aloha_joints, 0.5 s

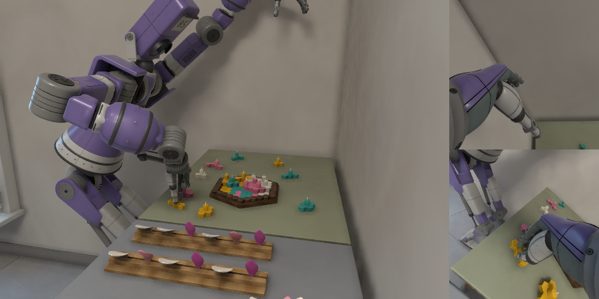R joints 95 101 -89 120 122 -60 -90, 284 -332 831, 0 0 -100, -4 100 0, 7, tips 15 36 125, 24 58 126, 6 59 125, -10 40 64. L joints 157 6 -40 28 42 -98 30, 634 136 1399, 22 -21 -95, -96 -22 -18, 96, tips 15 12 123, 21 -106 124, 4 -106 125, -13 -107 122. Torso joints 369. Base. Camera 508 -1271 1251, -8 96 -27, 100 9 1
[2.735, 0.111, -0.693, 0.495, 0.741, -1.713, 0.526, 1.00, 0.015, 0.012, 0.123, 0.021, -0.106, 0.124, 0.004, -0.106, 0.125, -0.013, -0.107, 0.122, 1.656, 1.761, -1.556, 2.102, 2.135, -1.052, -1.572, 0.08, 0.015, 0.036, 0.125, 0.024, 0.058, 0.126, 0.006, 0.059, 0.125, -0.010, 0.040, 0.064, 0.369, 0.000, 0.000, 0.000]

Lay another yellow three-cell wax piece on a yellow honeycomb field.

[2.736, 0.111, -0.693, 0.492, 0.740, -1.711, 0.524, 1.00, 0.015, 0.012, 0.123, 0.021, -0.106, 0.124, 0.004, -0.106, 0.125, -0.013, -0.107, 0.122, 1.686, 1.722, -1.479, 2.109, 2.135, -1.102, -1.470, 0.00, 0.016, 0.042, 0.123, 0.024, 0.055, 0.125, 0.006, 0.057, 0.124, -0.010, 0.041, 0.060, 0.369, 0.000, 0.000, 0.000]
